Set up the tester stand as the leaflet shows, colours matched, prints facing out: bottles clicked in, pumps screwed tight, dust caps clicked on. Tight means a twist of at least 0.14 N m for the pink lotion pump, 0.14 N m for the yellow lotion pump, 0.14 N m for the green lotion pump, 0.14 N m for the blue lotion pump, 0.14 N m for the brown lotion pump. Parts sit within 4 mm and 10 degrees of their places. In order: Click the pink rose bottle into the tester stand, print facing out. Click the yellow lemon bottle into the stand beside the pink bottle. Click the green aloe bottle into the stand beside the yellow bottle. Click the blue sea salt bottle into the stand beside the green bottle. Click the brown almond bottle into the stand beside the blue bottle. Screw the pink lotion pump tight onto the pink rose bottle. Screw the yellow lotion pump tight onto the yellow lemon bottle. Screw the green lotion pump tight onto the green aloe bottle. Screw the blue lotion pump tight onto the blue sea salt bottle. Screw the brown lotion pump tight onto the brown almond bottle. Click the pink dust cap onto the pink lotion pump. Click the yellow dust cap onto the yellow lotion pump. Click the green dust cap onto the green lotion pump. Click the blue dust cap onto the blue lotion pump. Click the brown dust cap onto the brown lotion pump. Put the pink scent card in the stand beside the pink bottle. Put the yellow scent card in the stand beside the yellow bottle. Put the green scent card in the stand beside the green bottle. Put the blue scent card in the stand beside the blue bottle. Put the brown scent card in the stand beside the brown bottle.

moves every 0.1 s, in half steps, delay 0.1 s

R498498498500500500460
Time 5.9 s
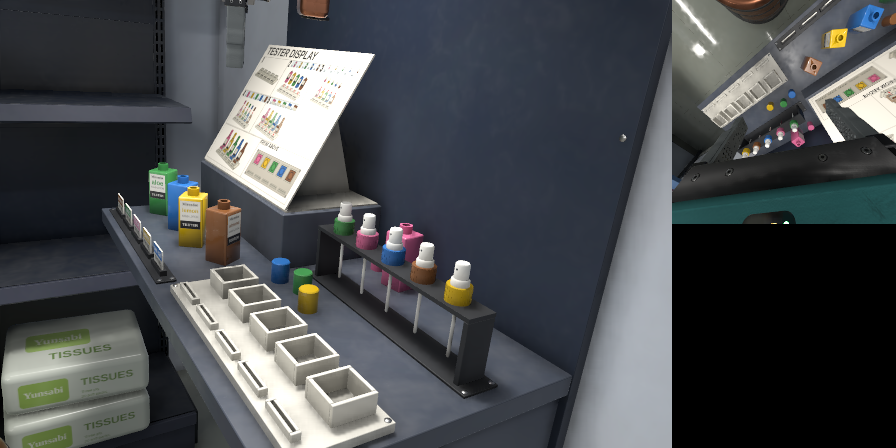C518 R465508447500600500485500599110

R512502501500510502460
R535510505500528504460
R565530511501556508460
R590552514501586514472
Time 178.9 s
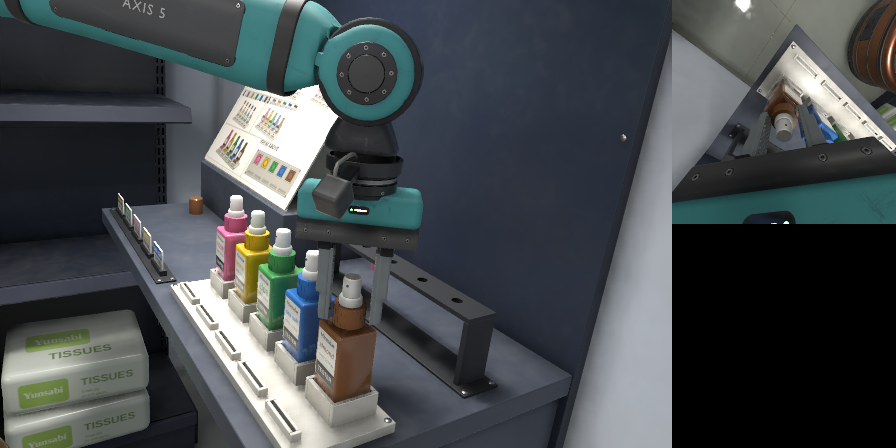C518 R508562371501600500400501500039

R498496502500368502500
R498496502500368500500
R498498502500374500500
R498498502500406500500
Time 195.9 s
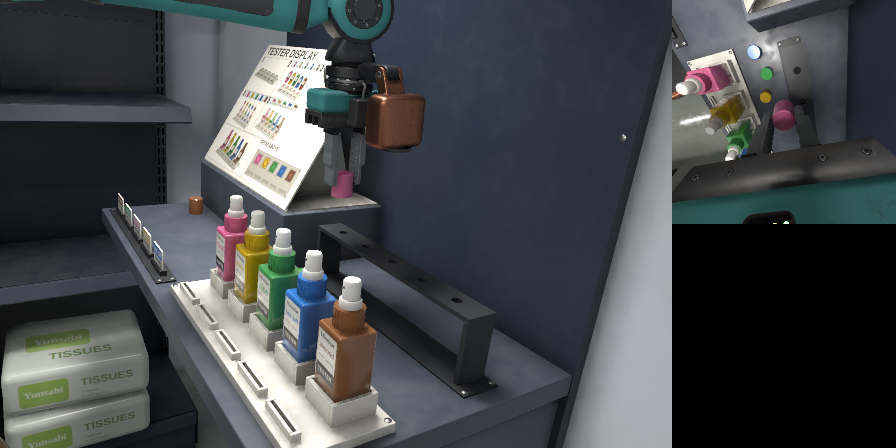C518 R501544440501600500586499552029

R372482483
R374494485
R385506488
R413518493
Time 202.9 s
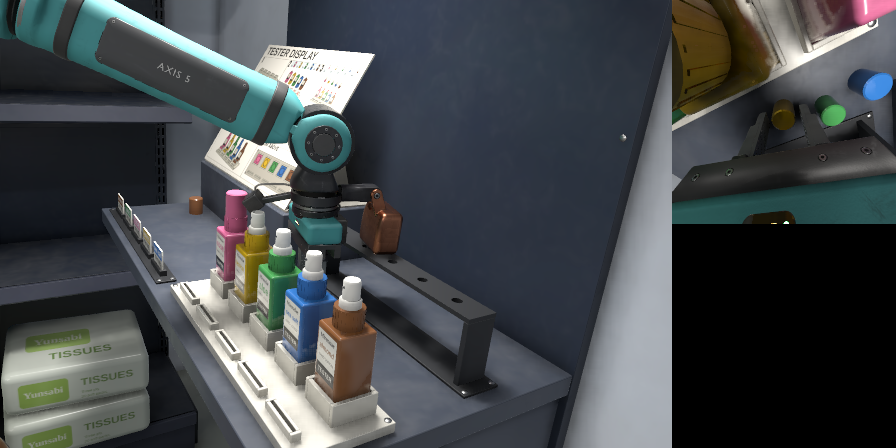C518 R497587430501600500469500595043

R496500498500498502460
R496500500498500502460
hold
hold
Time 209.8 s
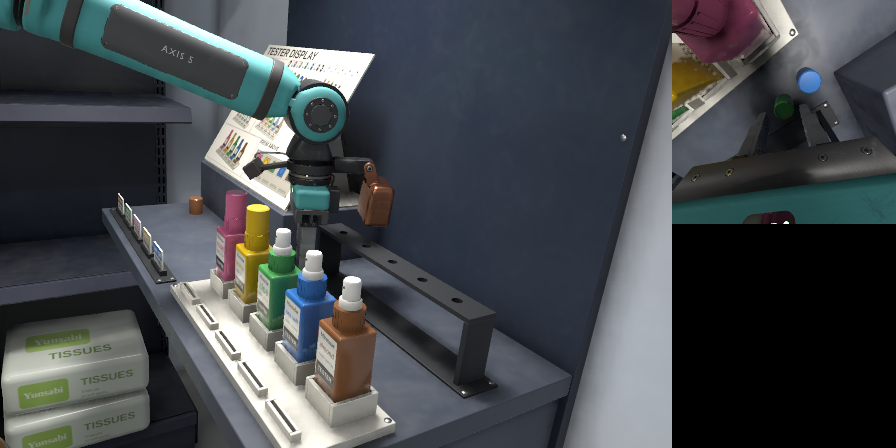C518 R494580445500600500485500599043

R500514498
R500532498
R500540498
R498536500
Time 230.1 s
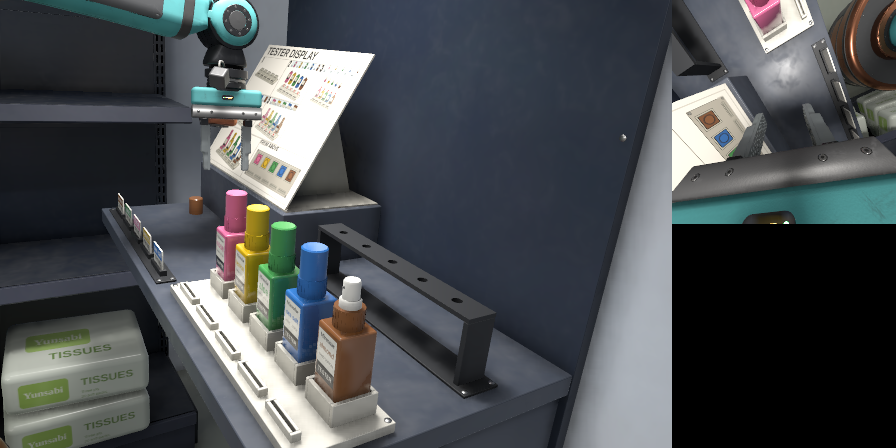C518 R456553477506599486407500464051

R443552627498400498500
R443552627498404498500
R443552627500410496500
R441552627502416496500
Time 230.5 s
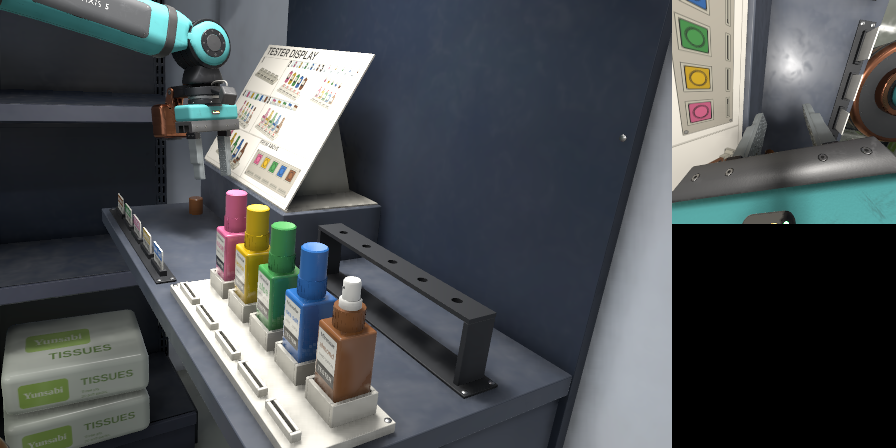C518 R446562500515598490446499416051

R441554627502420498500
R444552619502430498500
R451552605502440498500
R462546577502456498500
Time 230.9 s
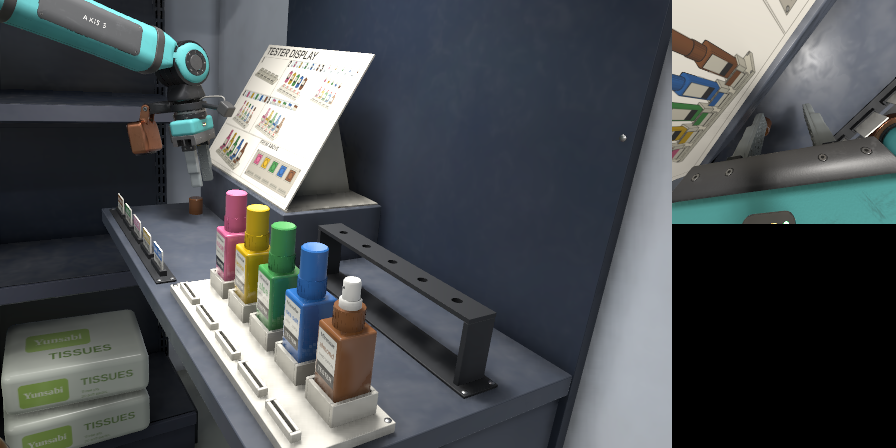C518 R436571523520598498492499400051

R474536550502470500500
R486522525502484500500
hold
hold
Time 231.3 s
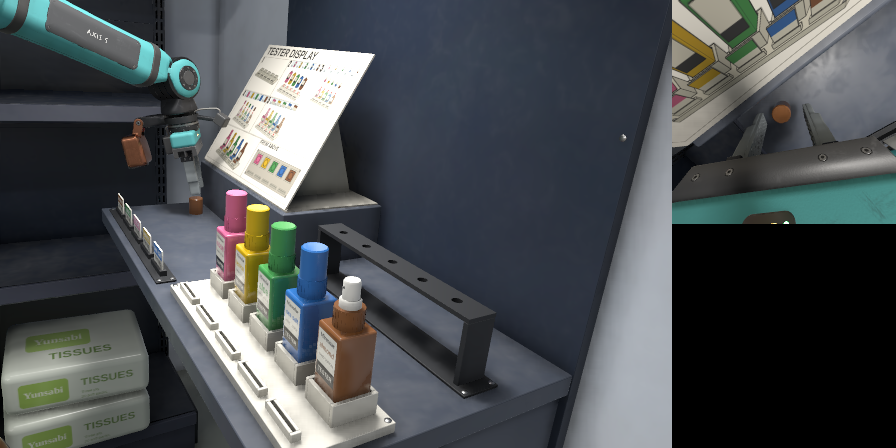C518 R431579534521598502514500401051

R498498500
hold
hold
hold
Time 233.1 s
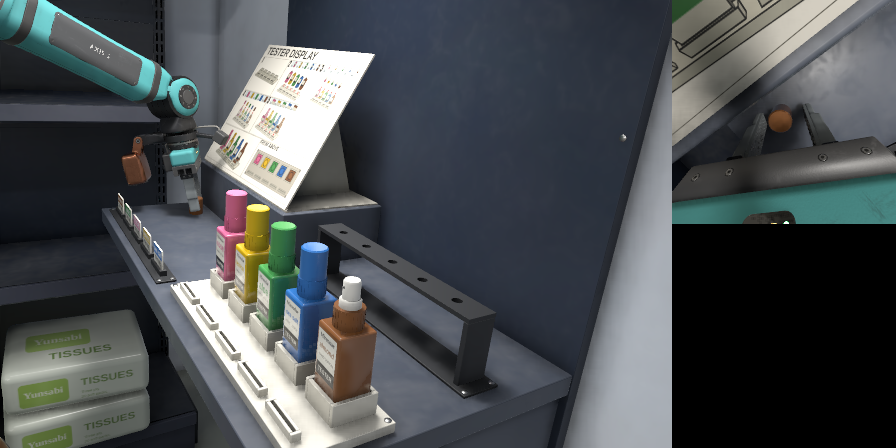C518 R431587534521598503515500401051

R500498498500500500460
R498498498500500500460
R498496498500500500471
hold
hold
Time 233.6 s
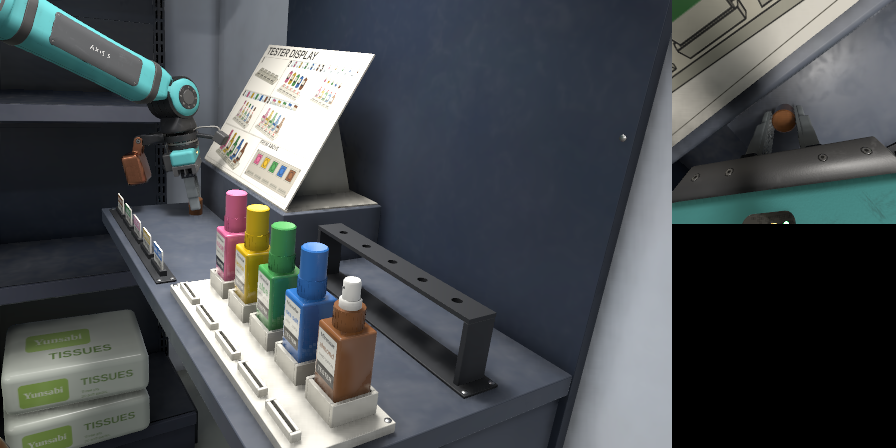C518 R431587534520598503515500401028

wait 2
R500472498
R501442494
R508406477
R518388454
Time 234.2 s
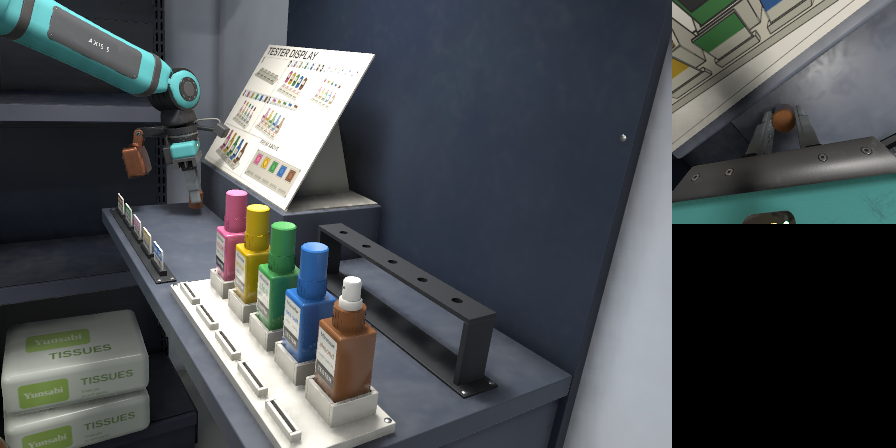C518 R432579533520598503515500401028

R534394425
R546410402
R556434383
R559450373
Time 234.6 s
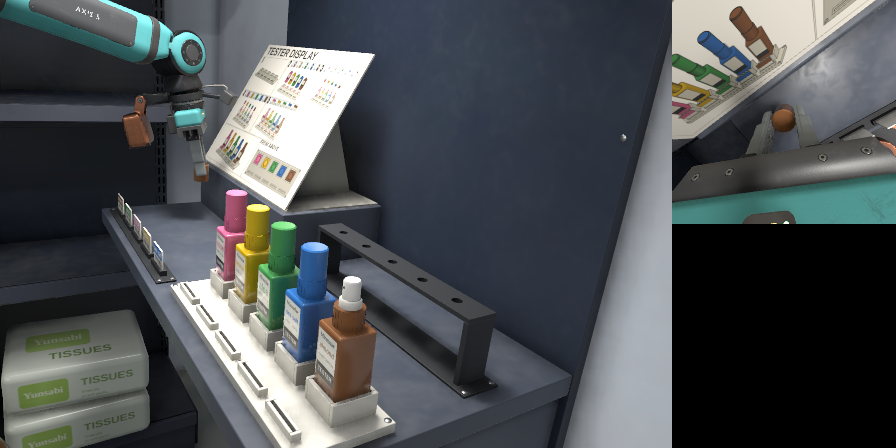C518 R439563517520598504515501401028

R561462368
R561466368
R561468368498506498500
R563468366498510498500
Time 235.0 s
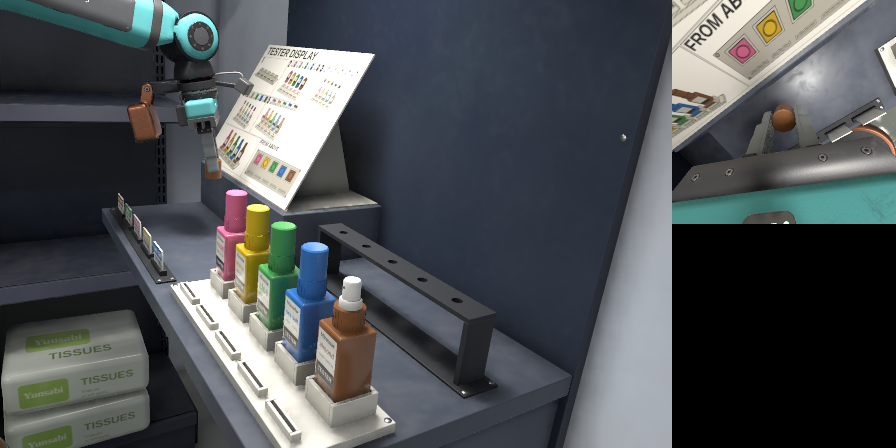C518 R449557497520598504515501401028

R563468366498516498500
R563466364500518500500
R561466366500522500500
R563466366498526498500
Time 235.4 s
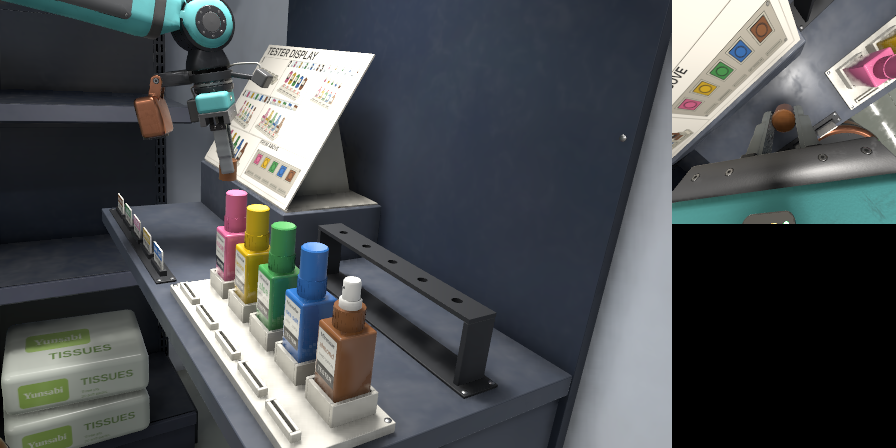C518 R462551470520598502504501400028

R563468366498528498500
R563470366498528498500
R563468364498530500500
R563468364498530500500
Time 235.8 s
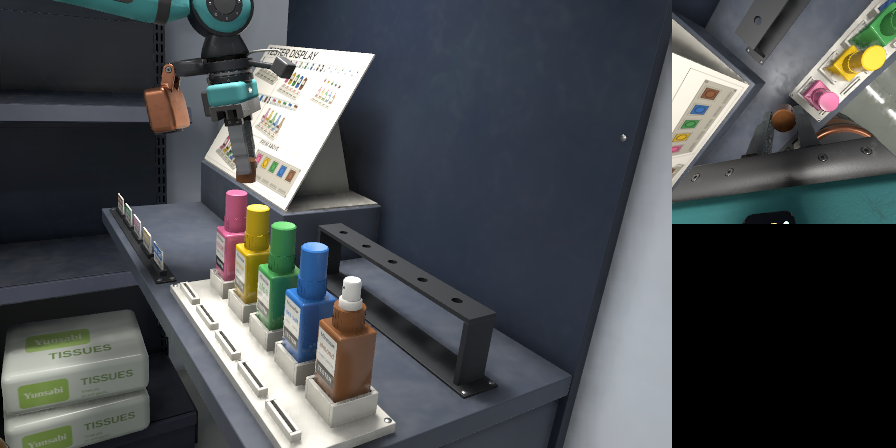C518 R472546449521598499490501401028

R563468366498532498500
R561468366498532498500
R561468366498532498500
R563468366498532500500
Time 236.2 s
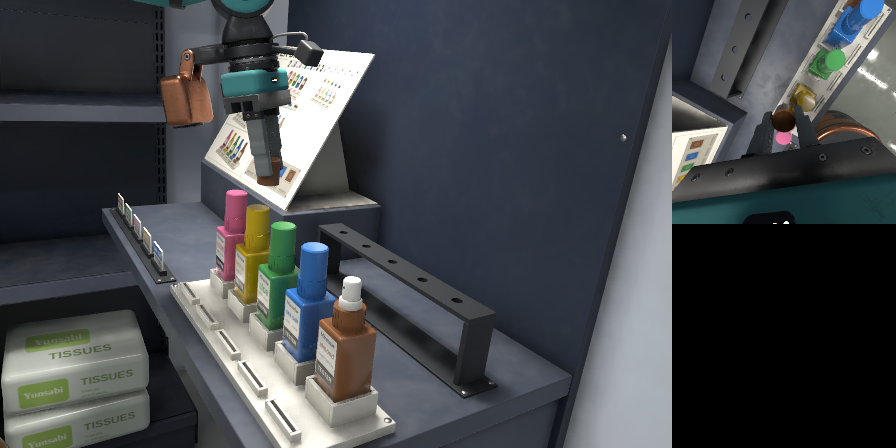C518 R483540425520598495471501404028

R563468366498532500500
R563468366498530500500
R563468366498530498500
R563472366498528498500
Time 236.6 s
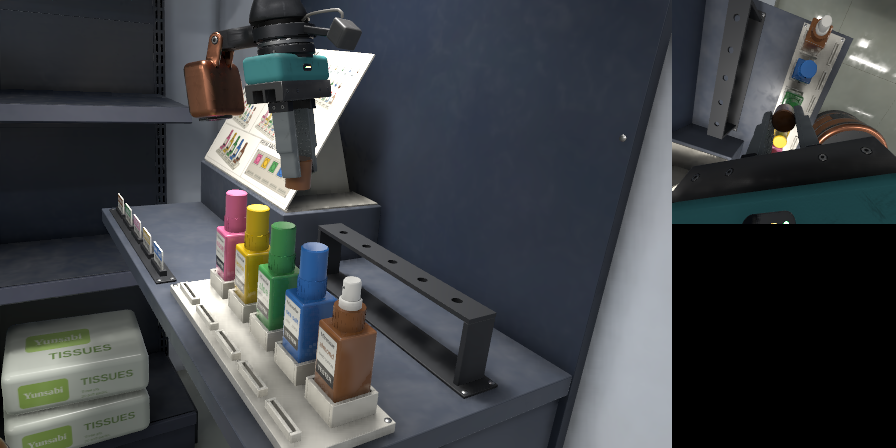C518 R495534399518598491452500412028

R563488368498528498500
R559508373498526500500
R549542395498522500500
R538568423498518500500
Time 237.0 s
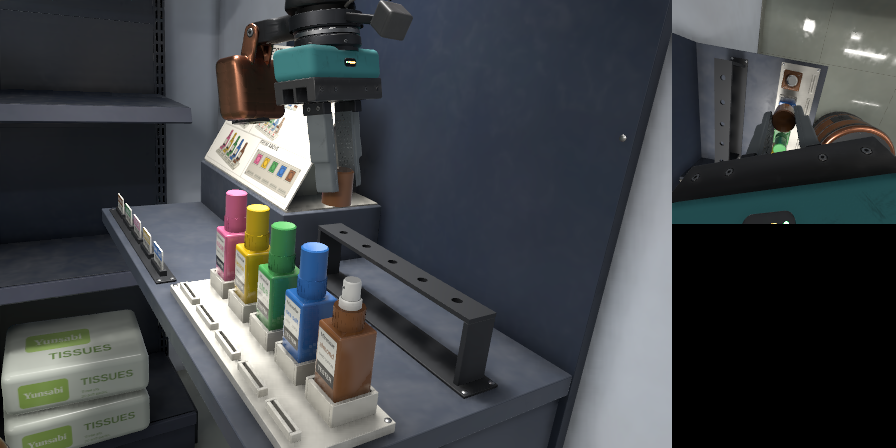C518 R506534376516598488439500421028

R520572456498512498500
R508558479500508498500
R499532494
R498514500500502500500
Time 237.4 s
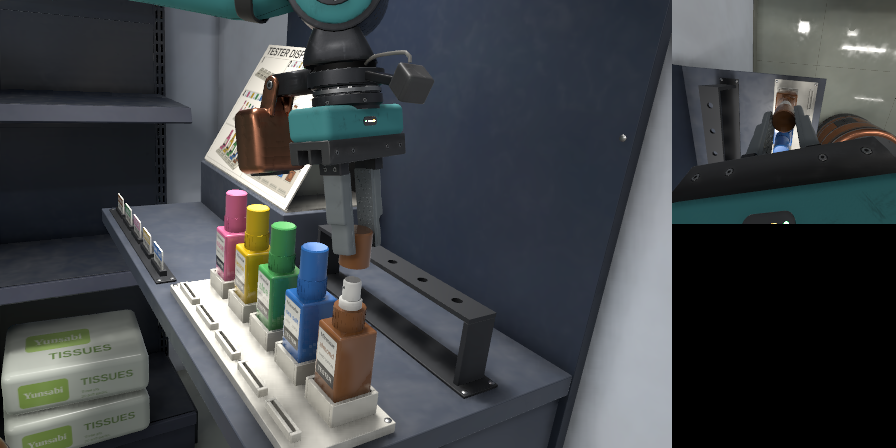C518 R509545370516598486434500425028

hold
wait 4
R498496502
R496496504
hold
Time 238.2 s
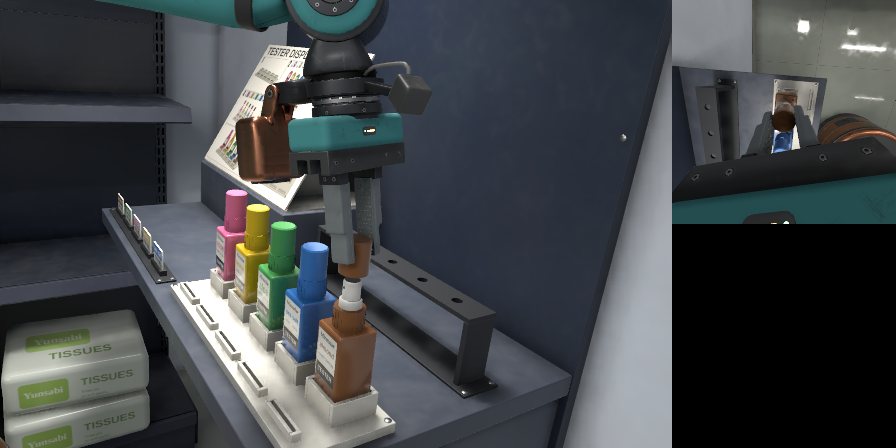C518 R509546370516598486434500425028

hold
hold
R500504500
R500512500
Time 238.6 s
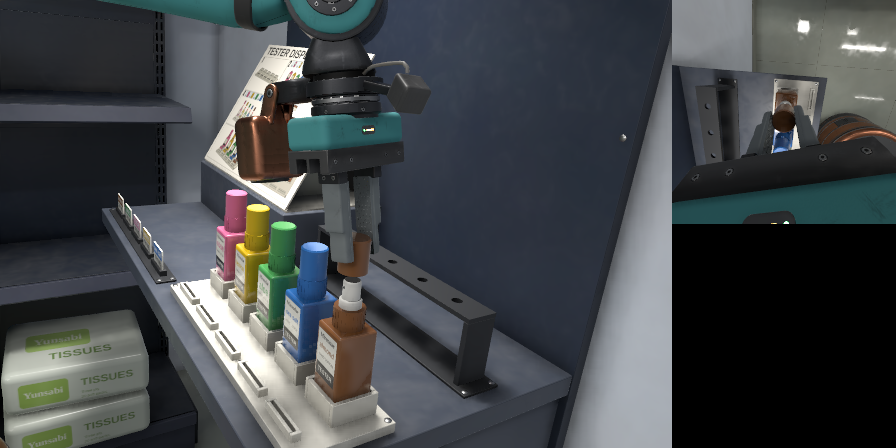C518 R509546371516598486434500425028

R500520500
R498524502
R496526502
R496526502
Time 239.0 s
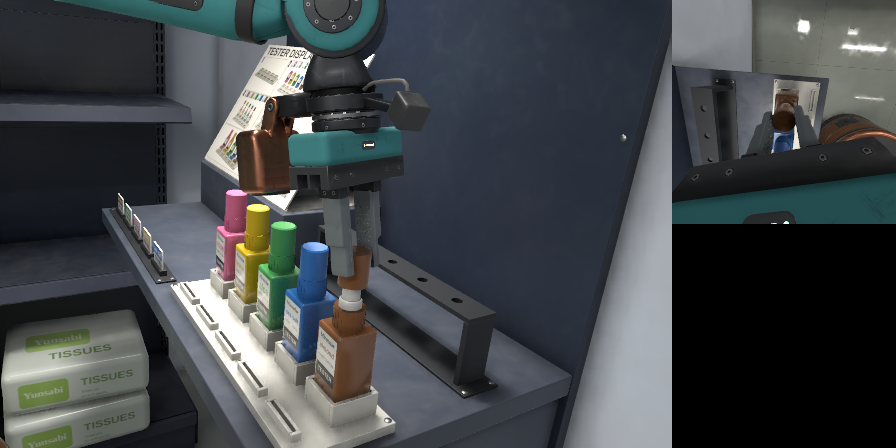C518 R509550370516598486434500425028

R498522502
R498520500
R498516500
R498514500
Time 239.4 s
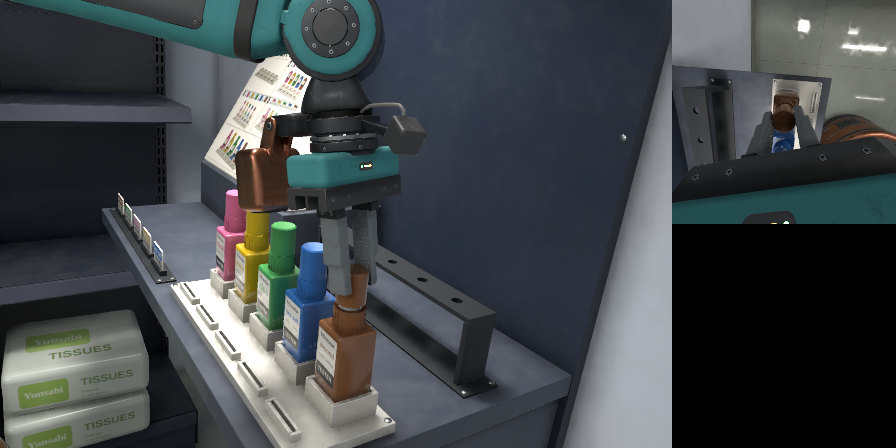C518 R509555370516598486434500425028

R498510502
hold
R498506502
R498500502
hold
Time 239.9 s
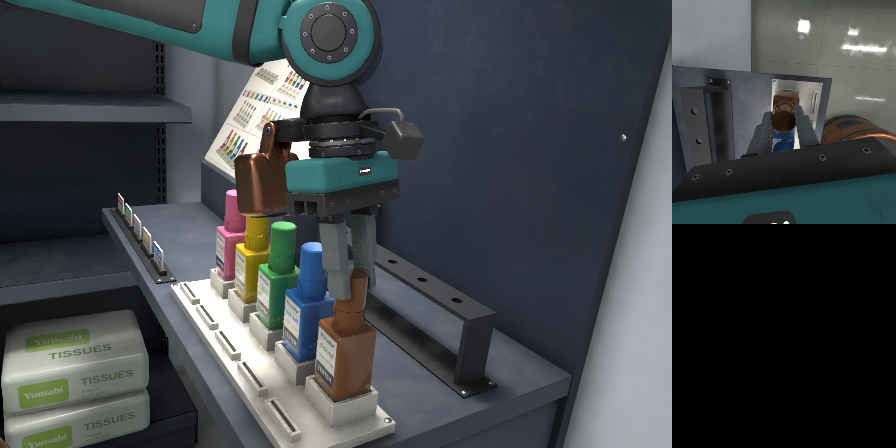C518 R509555370516598486434500425028

hold
R498496502
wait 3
R498496500500500500515
hold
hold
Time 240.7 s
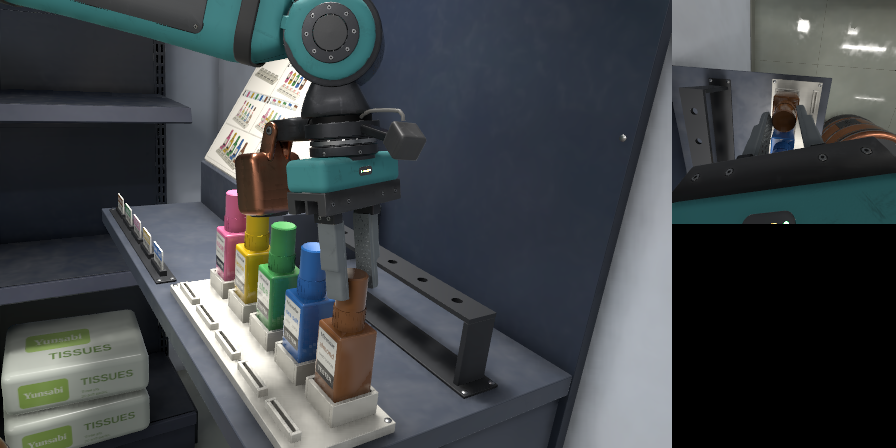C518 R509555370515598486434500425043

R498498502
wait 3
R496496500500500498494
hold
hold
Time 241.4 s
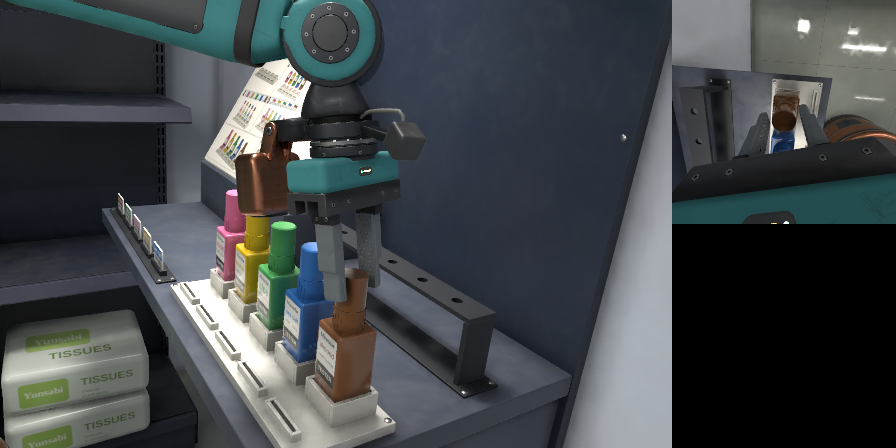C518 R509555370516598486434500425037

R498498502
R498498502502500504500
R498500504511500513500
R498500502518500521500
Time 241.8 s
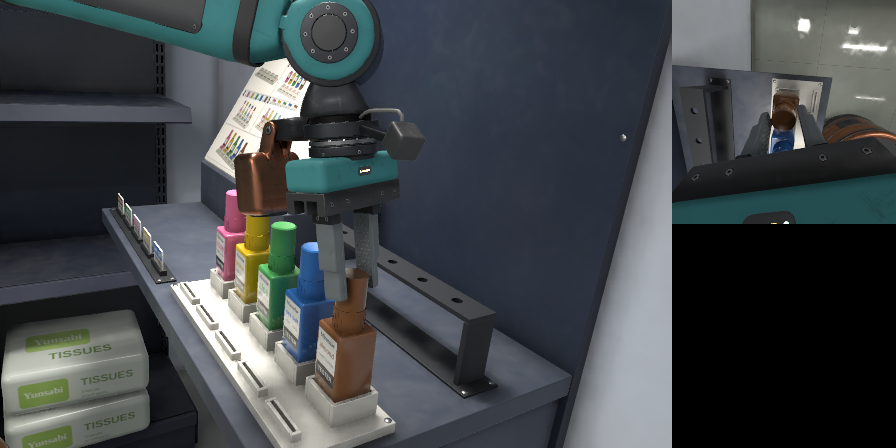C518 R509555371515598487434500425037

R496502502522500524500
R496504502518500521500
R494516504511500513500
R496526502
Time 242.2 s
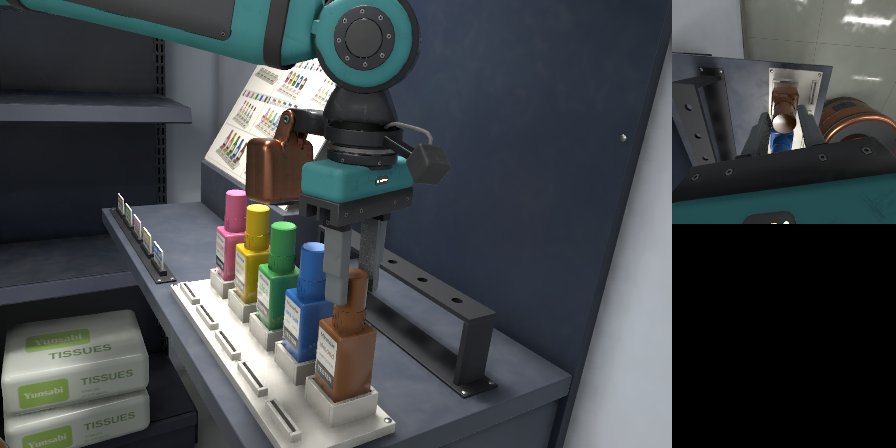C518 R509556371502600499434500425037

R496532502
R498530500
R498524502
R498520502
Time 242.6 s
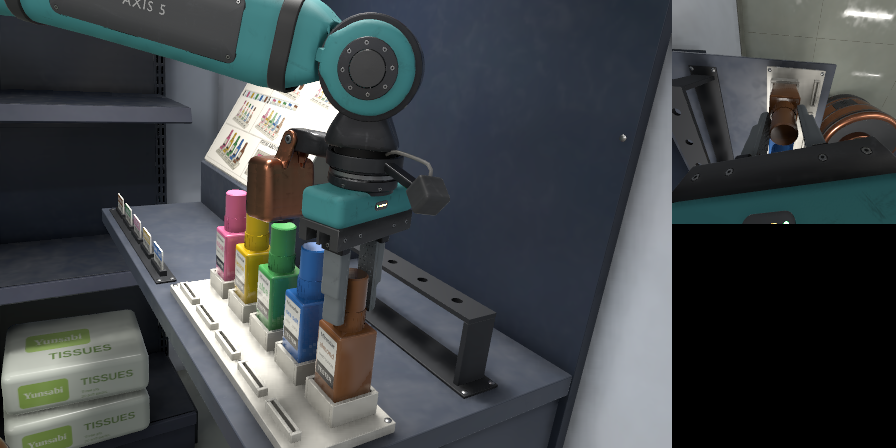C518 R508562371500600500434500425037

R498518502
R498516500
R498514500
R498518500
hold
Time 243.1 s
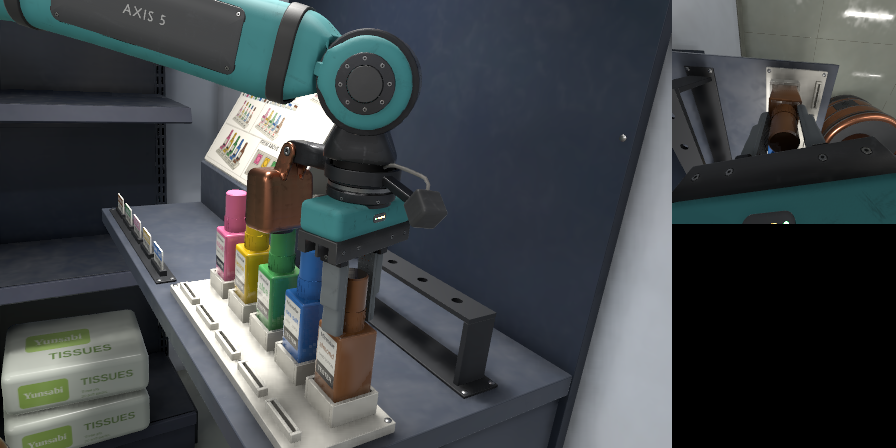C518 R508564371500600500434500425037

R498516500
R498506500
R498498500
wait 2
R498472500
R498440502500502500500
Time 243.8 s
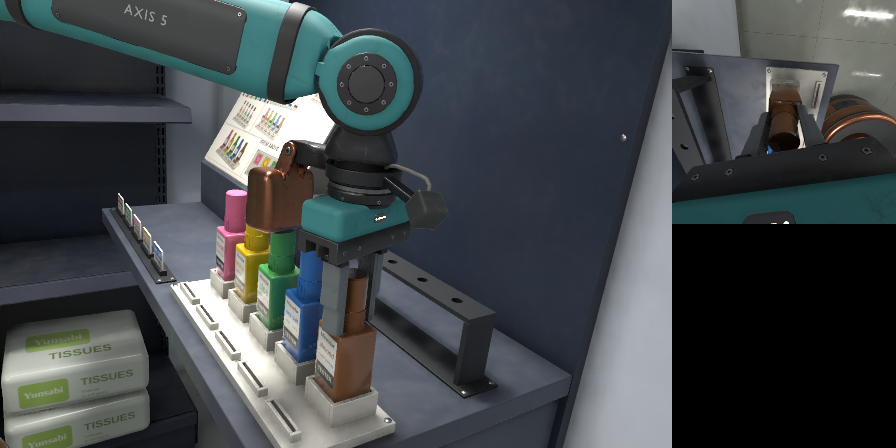C518 R508564371500600500434500425037

R494398502502504502500
R489374509502510502500
R468374527504518506500
R442390551507528507524
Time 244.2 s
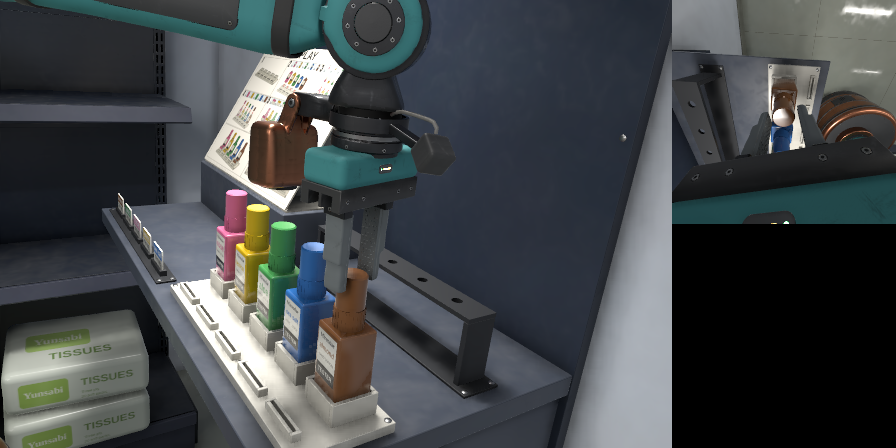C518 R508550371499600501432500427037

R416430575511536509500
R397470593513540509500
R392508601515544509500
R390524604517546509500
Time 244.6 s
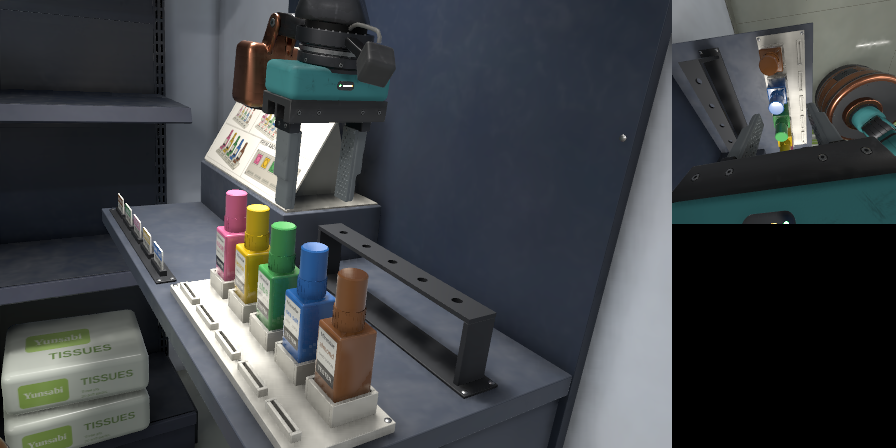C518 R495536383495600507419500442061

R393532605519548508500
R393534605521550508500
R395534607521552506500
R397534609523554506500
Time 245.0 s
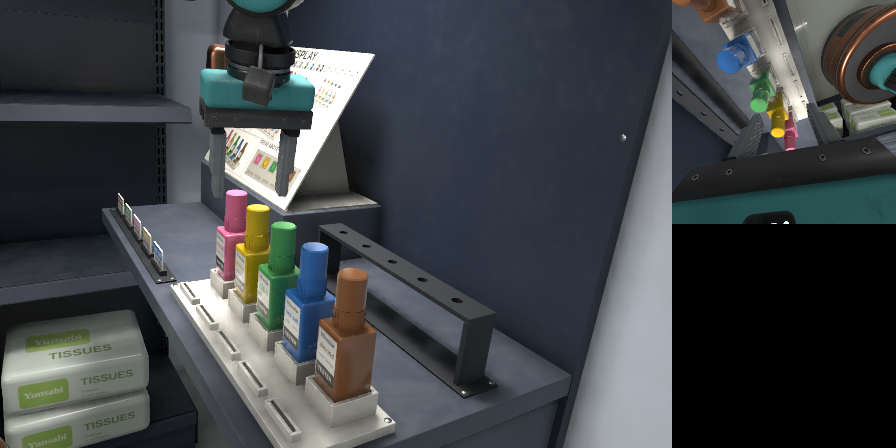C518 R474542404495598521404500472061

R401534611524556504500
R405534612524556502500
R407534614524558498500
R411534616524558496500
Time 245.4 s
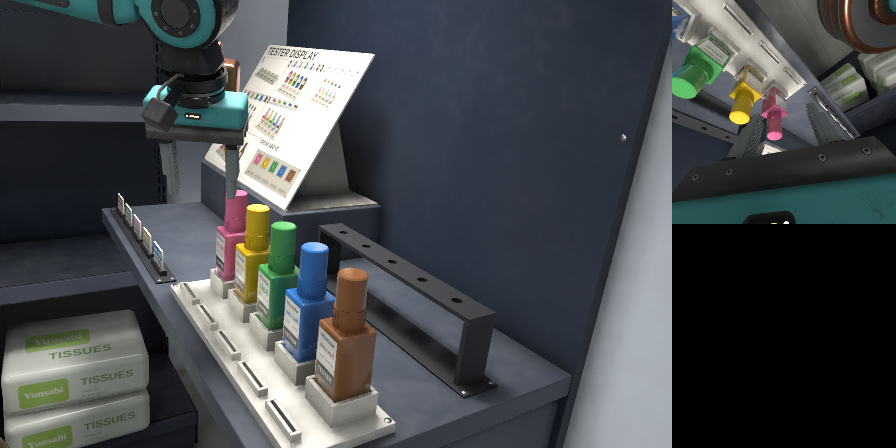C518 R459548421501594533400500502061

R416534618524558494500
R420534619523556492500
R424534617521554490500
R427534615521552488500
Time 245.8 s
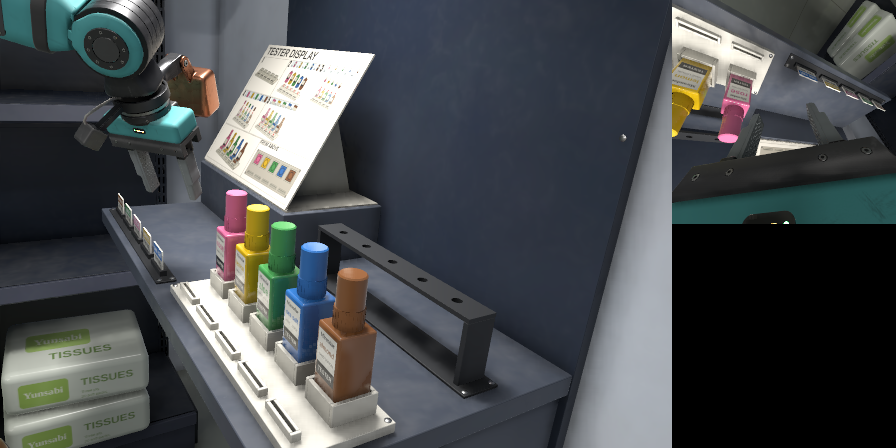C518 R443555445519588542409500541061

R433532606517548489500
R438528600515542489500
R444526593513538489500
R447526589513534489500
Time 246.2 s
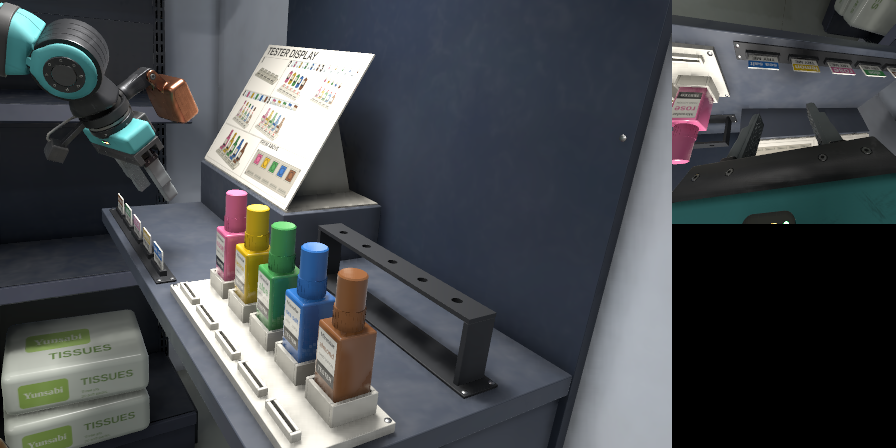C518 R431561463537583542425501566061

R447528587511530489500
R449532583509528489500
R450540576509526491500
R456546568507522491500
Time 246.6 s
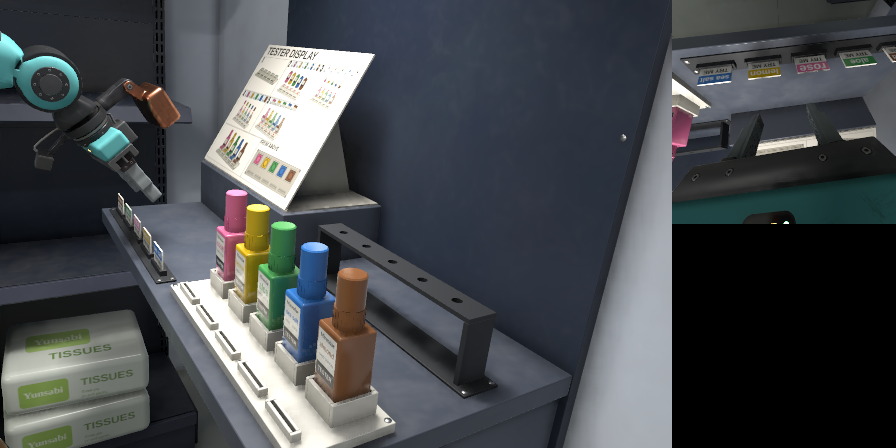C518 R423565477549578538437501578061

R466548549505518494500
R480540530504512496500
R491524513504506498500
hold
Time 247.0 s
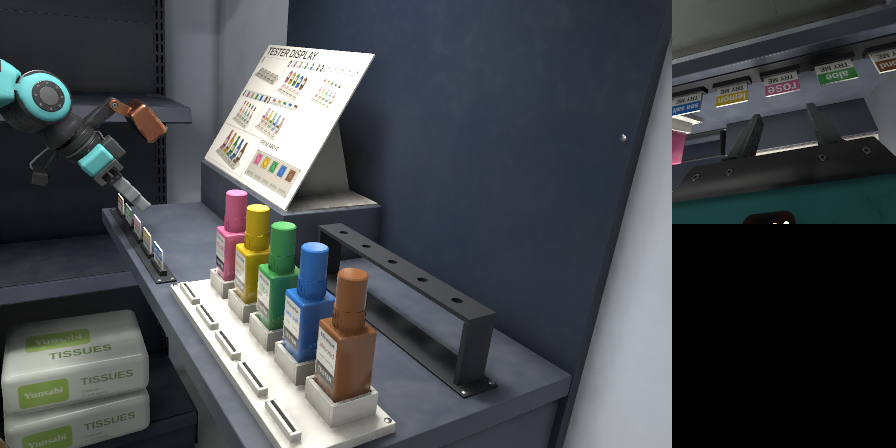C518 R417574486557575534448501585061

R496500500
hold
hold
hold
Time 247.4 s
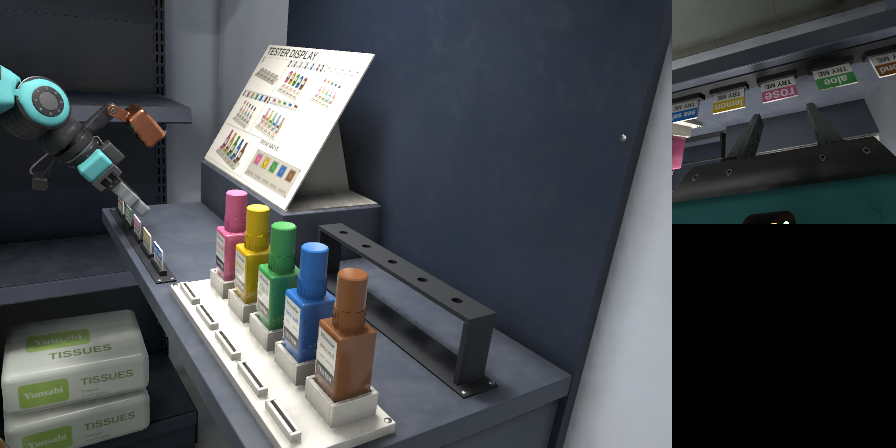C518 R417575487557574535448500585061

hold
R498498498
hold
hold
R500498498
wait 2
R498522500
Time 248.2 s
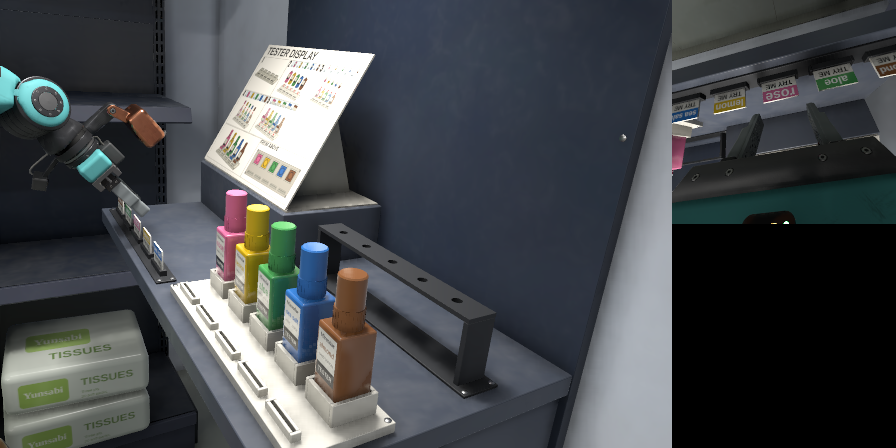C518 R417575486557574535448500585061

R498544500
R498556500
R498548500
R498530500
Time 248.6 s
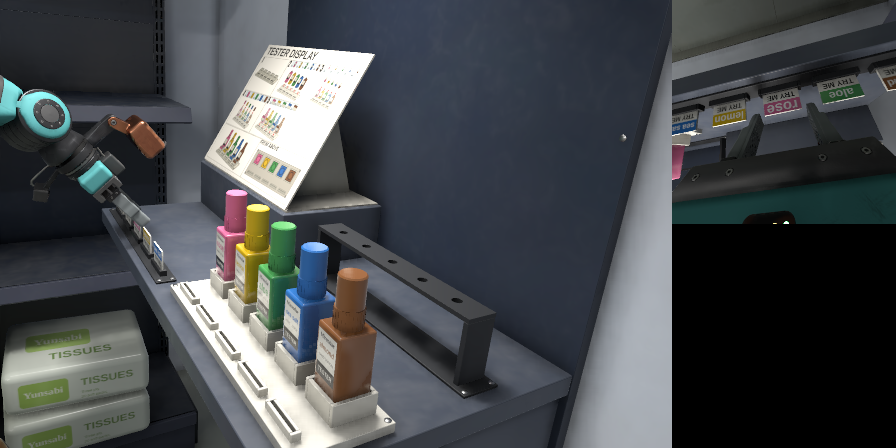C518 R417583486557574535448500585061

hold
hold
hold
R498498498500500500460
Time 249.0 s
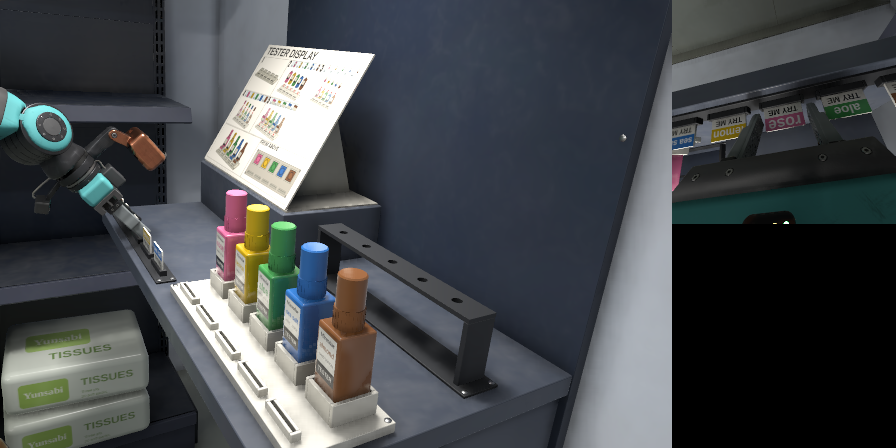C518 R417585487557574535448500585061

R498498498500500500460
R498498498500500500460
R498498500500500500490
R498498500500500500490
R498498500500500500490
hold
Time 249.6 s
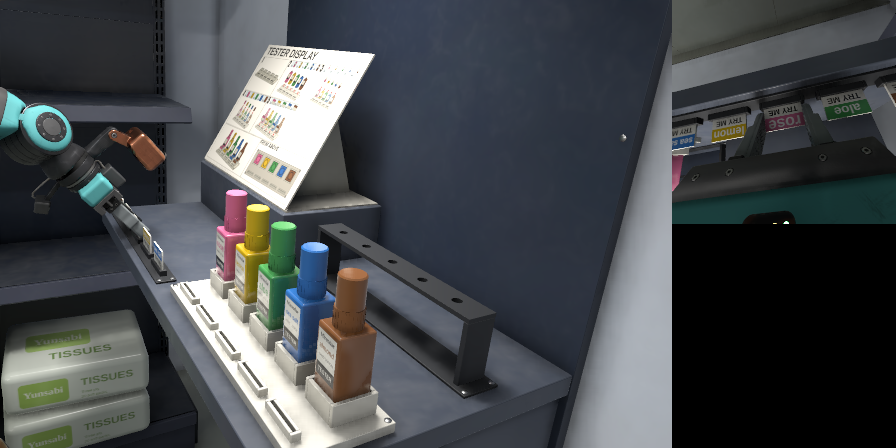C518 R417585486557574535448500585048

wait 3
R498472498
R500444496
R510410479
R527398460
R546418430
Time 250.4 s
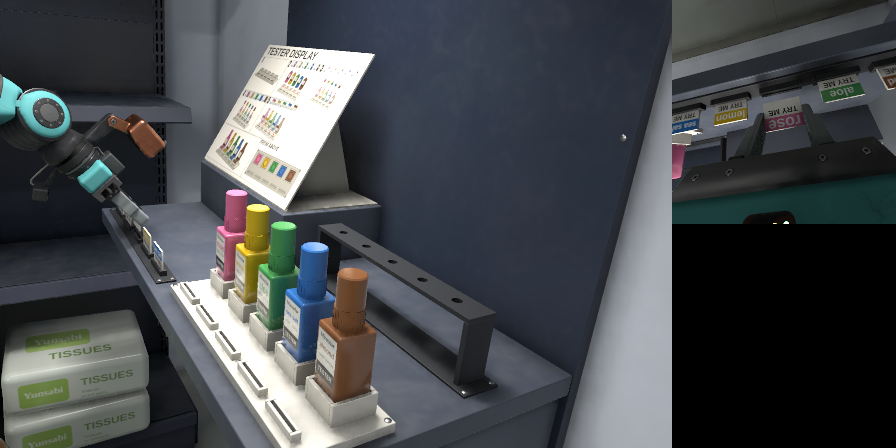C518 R418575484557574535448500585048

R559450409
R568486398
R571506394
R571520392
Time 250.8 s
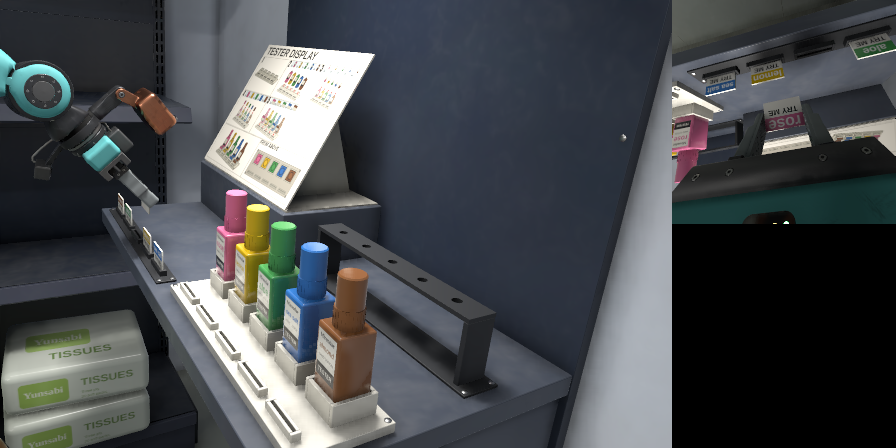C518 R427567471556574536448499585048

R571524390
R573526387
R577528385
R575532385
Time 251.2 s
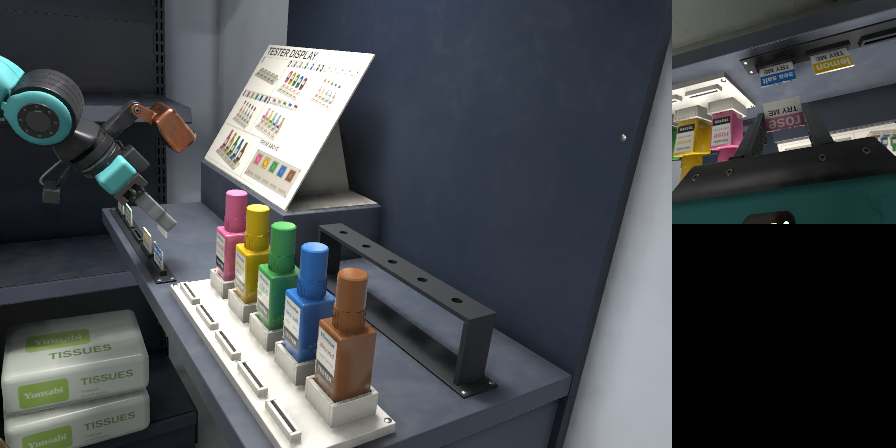C518 R440570452557574536448499585048

R569534394
R557534411
R541532436
R523524460
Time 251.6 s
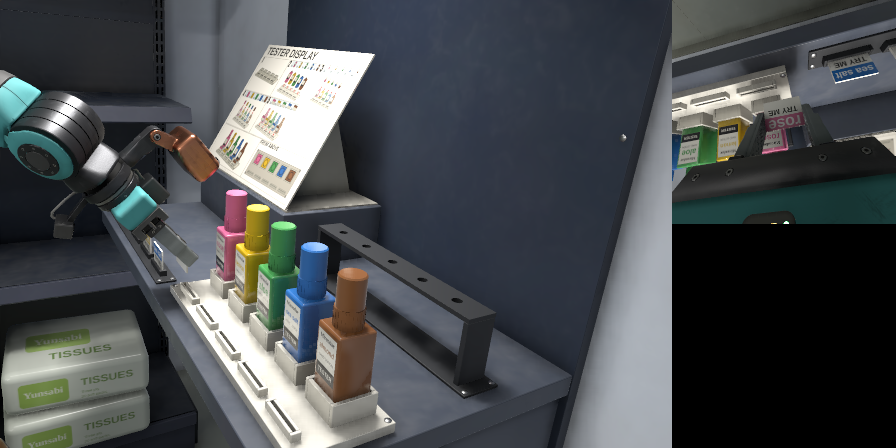C518 R453576433557574536448499585048

R510514481
hold
hold
hold
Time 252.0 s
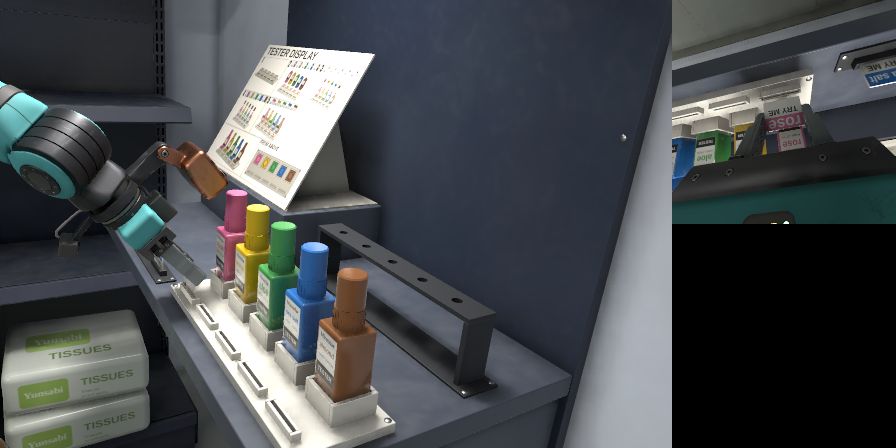C518 R456579428557574535448500585048

R498500500
R498504500
R498508500
R498510498
R498510498
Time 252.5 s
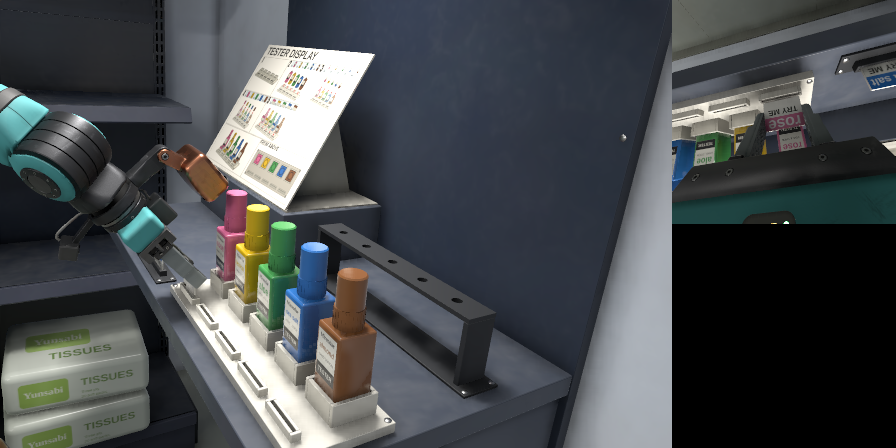C518 R456580428557574535448500586048

R498510500
R498510500
R498512500
R498508498
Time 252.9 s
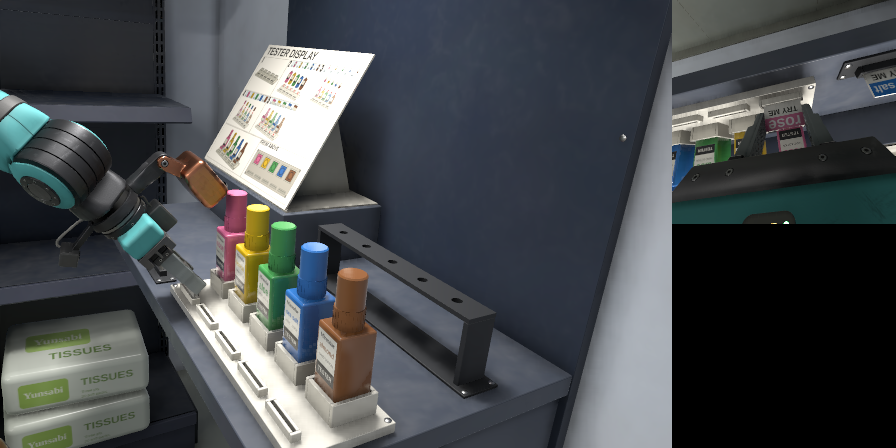C518 R456583428557574535448500586048

hold
R498500500
hold
hold
